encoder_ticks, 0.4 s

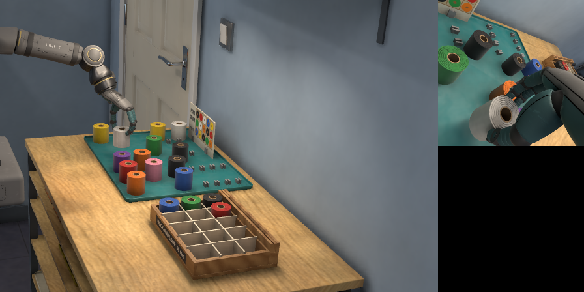R joints -85 67 -77 96 34 55 64, 492 162 99, 0 0 -100, 57 -82 0, 41, tips 13 11 104, 18 65 105, 3 65 105. Torso joints 573. Base. Camera -74 -1741 803, 39 85 -35, 92 -39 7
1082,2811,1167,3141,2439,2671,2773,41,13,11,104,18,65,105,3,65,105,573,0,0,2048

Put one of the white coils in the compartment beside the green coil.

1148,2721,1128,3254,2434,2568,2603,26,14,28,102,17,54,103,3,59,104,573,0,0,2048
